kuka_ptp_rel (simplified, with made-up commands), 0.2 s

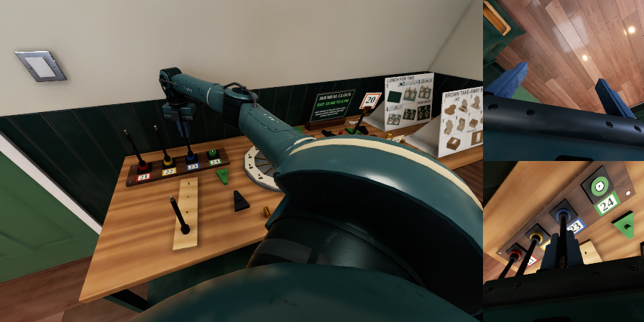R joints 89 33 -80 33 -98 95 61, 620 -399 154, 0 1 -100, -87 -49 0, 11. L joints -30 79 55 122 95 -116 32, 291 439 220, 0 0 -100, -12 99 0, 110. Torso joints 364. Base. Head -53 40. Camera 80 -68 501, 46 -61 -64, -80 -60 0

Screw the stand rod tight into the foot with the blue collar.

R: PTP_REL {A1 -0.22, A2 0.47, A3 0.43, A4 1.24, A5 -0.55, A6 0.06, A7 26.49}
R: GRIP(0.0)
